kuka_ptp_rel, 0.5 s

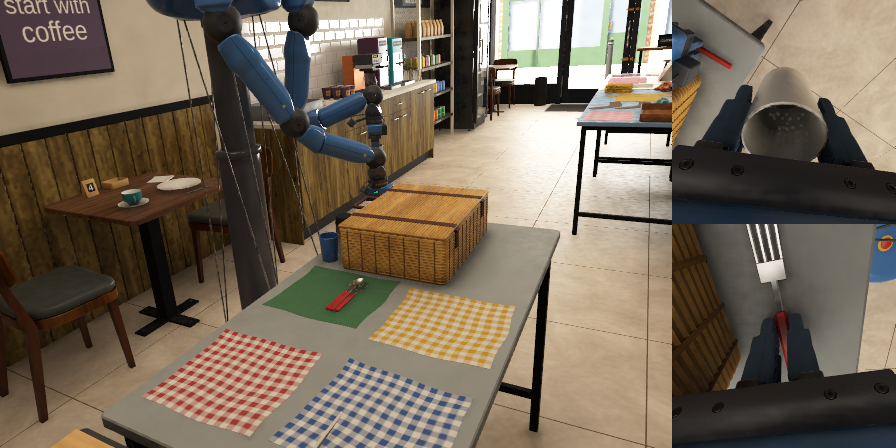R joints -50 25 42 -3 -65 -41, 396 137 814, 7 0 -100, -100 -4 -7, 13. L joints 17 -17 128 0 -111 8, 310 285 1010, 0 0 -100, -42 91 0, 59. Torso joints 845. Base. Camera 1171 -1452 1451, -49 80 -34, 86 50 -7

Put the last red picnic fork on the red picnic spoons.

R: PTP_REL {A1 -0.01, A2 -1.79, A3 5.13, A4 0.08, A5 -3.32, A6 -0.21}
R: GRIP(7.3)
L: PTP_REL {A1 -0.06, A2 -0.06, A3 0.08, A4 -0.01, A5 0.00, A6 0.05}
L: GRIP(56.4)
